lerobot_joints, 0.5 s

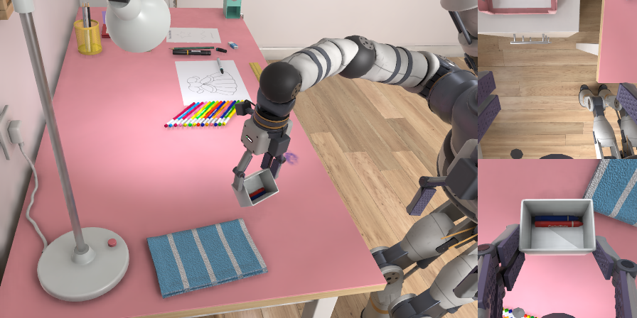R joints 138 -7 74 38 -71 -97 -76, 553 -20 854, 6 -12 -99, 88 47 0, 74. L joints 166 58 82 93 -68 -112 38, 403 323 1007, 17 0 -98, 0 -100 0, 120. Torso joints 335. Camera 753 612 1413, -20 -76 -62, -98 19 8
{"right_j1.pos": 137.8, "right_j2.pos": -7.4, "right_j3.pos": 73.8, "right_j4.pos": 37.6, "right_j5.pos": -71.0, "right_j6.pos": -96.7, "right_j7.pos": -75.6, "right_grip.pos": 62, "left_j1.pos": 165.8, "left_j2.pos": 58.0, "left_j3.pos": 81.5, "left_j4.pos": 93.1, "left_j5.pos": -68.0, "left_j6.pos": -112.4, "left_j7.pos": 37.8, "left_grip.pos": 100, "t1.pos": 335.4}

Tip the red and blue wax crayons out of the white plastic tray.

{"right_j1.pos": 138.0, "right_j2.pos": -11.8, "right_j3.pos": 74.2, "right_j4.pos": 41.6, "right_j5.pos": -79.6, "right_j6.pos": -92.6, "right_j7.pos": -88.3, "right_grip.pos": 55, "left_j1.pos": 165.7, "left_j2.pos": 58.1, "left_j3.pos": 81.5, "left_j4.pos": 93.3, "left_j5.pos": -68.0, "left_j6.pos": -112.3, "left_j7.pos": 37.8, "left_grip.pos": 100, "t1.pos": 336.2}
